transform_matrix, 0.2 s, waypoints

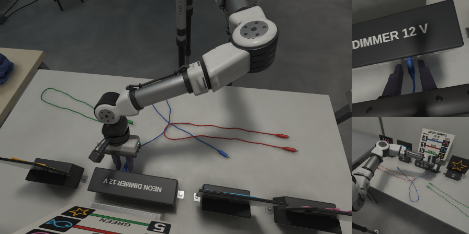R 839 -239 52, 46 1 -89, 2 -100 0, 29. Base. Camera 930 -28 626, -45 -12 -89, -15 99 -5
matrix: 0.889 0.015 0.457 0.839 0.013 -1.000 0.009 -0.239 0.457 -0.002 -0.890 0.052; gripper: 0.029
base: 0.000 0.000 0.000

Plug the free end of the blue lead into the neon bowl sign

matrix: 0.892 0.018 0.453 0.827 0.017 -1.000 0.006 -0.231 0.453 0.002 -0.892 0.072
